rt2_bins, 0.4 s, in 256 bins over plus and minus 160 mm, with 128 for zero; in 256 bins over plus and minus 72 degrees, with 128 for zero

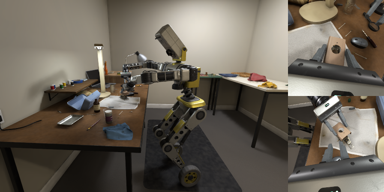R 449 -356 160, 1 72 -69, 100 -2 0, 22. L 477 -249 87, 36 -69 -63, -89 -46 0, 60. Base. Camera 550 1095 424, -19 -94 -28, -98 20 0

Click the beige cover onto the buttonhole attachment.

0 128 128 128 128 128 128 204 128 128 125 128 128 128 151 128 128 128
